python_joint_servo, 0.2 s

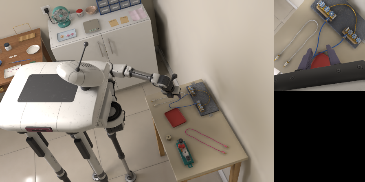R joints -110 99 89 128 -78 -76 83, 559 331 99, 25 26 -93, 95 -25 19, 40. Torso joints 596. Base. Camera 700 -922 1623, -20 64 -75, 98 12 -16
arm.servo_j([-1.927, 1.727, 1.558, 2.231, -1.362, -1.325, 1.444])
arm.gripper.move(0.040)
torso.move(0.596)
base.move(0.000, 0.000, 0.000)

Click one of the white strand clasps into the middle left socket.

arm.servo_j([-1.945, 1.742, 1.558, 2.234, -1.386, -1.327, 1.602])
